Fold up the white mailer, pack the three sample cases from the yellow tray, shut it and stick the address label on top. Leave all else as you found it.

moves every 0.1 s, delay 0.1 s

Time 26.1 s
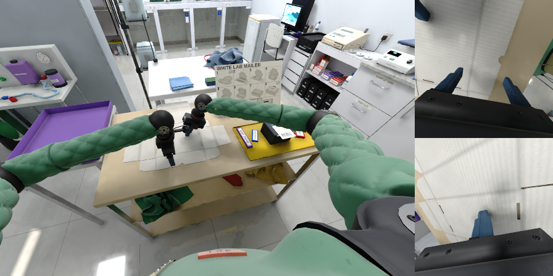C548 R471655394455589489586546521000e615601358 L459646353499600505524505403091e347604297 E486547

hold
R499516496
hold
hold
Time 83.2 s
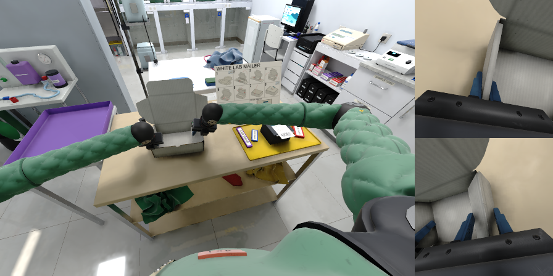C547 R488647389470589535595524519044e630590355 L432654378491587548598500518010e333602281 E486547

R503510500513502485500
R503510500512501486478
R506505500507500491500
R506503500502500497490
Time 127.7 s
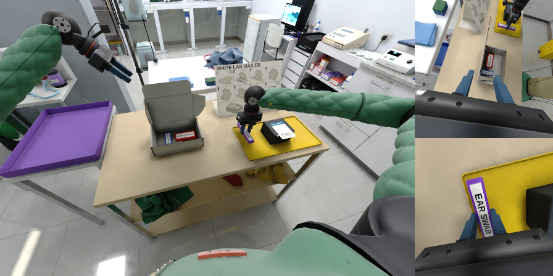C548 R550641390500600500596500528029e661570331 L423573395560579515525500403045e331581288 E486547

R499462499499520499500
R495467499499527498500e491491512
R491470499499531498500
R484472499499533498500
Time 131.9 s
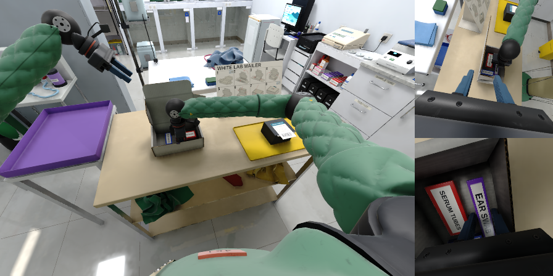C548 R468654376502600492525492403035e593589371 L423573395560579515525500403045e332581288 E486547

hold
R501498499
hold
R501496499
R501487499
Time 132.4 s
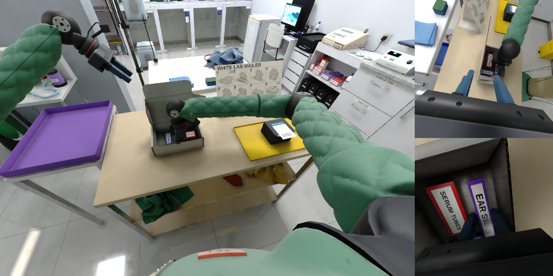C548 R468653376502600492525492403035e593589370 L423573395560579515525500403045e332581288 E486547

R501475500
R501463501
R501457502
R502454504e498477506
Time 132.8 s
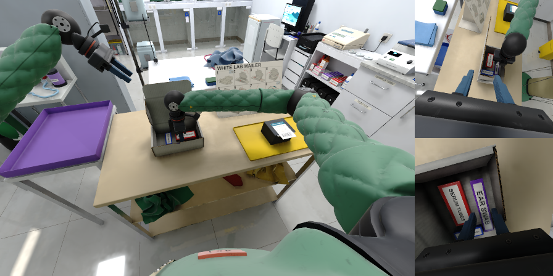C548 R468642376502600492525492403035e593585371 L423573395560579515525500403045e332581288 E486547

R506456505500499501500
R516461507503492506500
R527470510506484511465
R537481513509479514500
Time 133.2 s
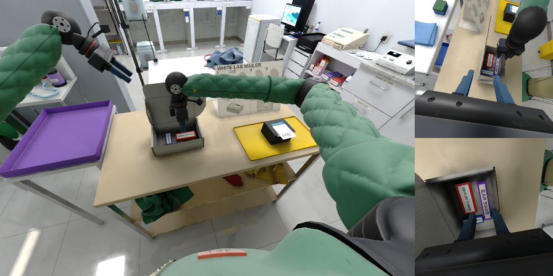C548 R473625379497600495532496405035e598576372 L423573395560578515525500403045e332581288 E486547

R542491513510477516500
R543497515510476517500
R542499517509476517500
R540501521510476517500
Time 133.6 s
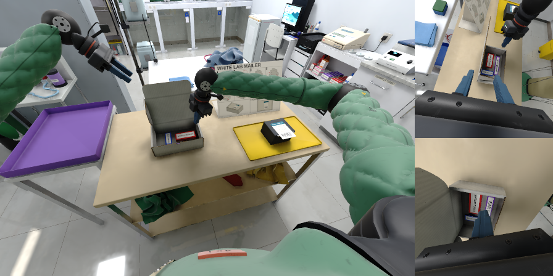C548 R489622386474596504560519423000e623575362 L423572395560579515525500403045e331581288 E486547

R537502525510476517500 L502501500
R533503530510476517500 L511513502
R528504534510476517500 L521527504
R523505538510476517500 L526535506500499500500
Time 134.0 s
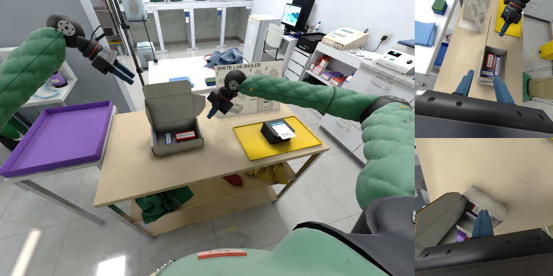C548 R503623397450586503575545451000e645578346 L426576396560579515525500403045e332582289 E486547

R516506540510476517500e503514493 L526534506
R504505541510476517500 L521528504
R491504539511476517500 L516521502501500500460
R475503529511476517500 L509512501501500500460
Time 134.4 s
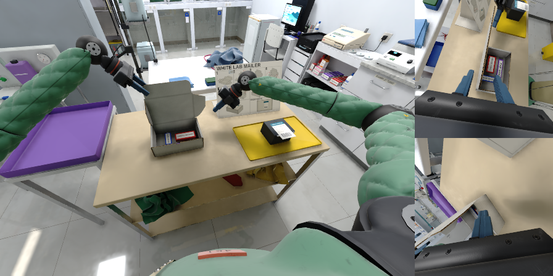C548 R508626415430571493571568485000e648583341 L436590399560579515526500403045e336589291 E486547

R465501517510478516500 L503504500500500500460
R461499504508483512500
R466498494505491506500
R479498492502496502500 L500497497501500500469
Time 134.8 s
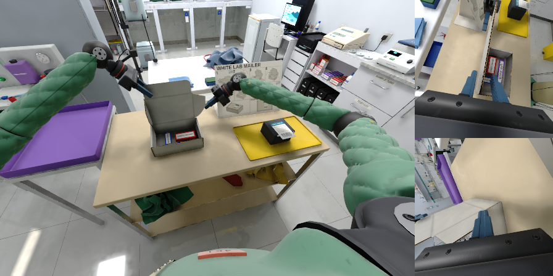C548 R495627420421558480557581513000e635596347 L438593399560579515526500403020e337591292 E486547

R493498496501499501500
R500498499
hold
hold
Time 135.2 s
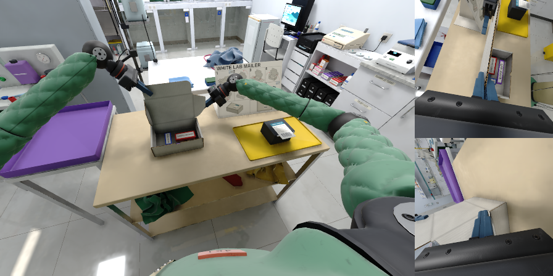C548 R491627419421557479555582515000e632598349 L438593399559579516526500403003e337591292 E486547

hold
hold
L499498499500500500500
R498498498
hold
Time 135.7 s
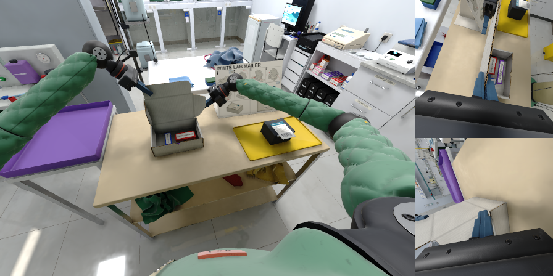C548 R491627419421557479555582515000e632598349 L438593399559579516526500403003e337591292 E486547

hold
hold
R507496483501502500500
R513493468503504500500e525495484
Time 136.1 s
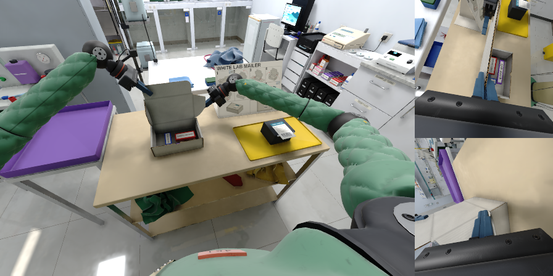C548 R491627419421557479555582514000e632598349 L438593399559579516526500403003e337591292 E486547

R511494463504505501500e526494483
R501496466503505501500 L500497499
R492498471503505501500
R485499476503504501500
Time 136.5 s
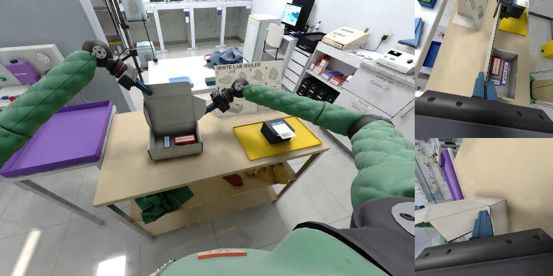C548 R494625405419557489556582514000e643594342 L437592399559580514523499403003e337590293 E486547

R480500483503504501500
R479500489503504501500
R485499494
hold
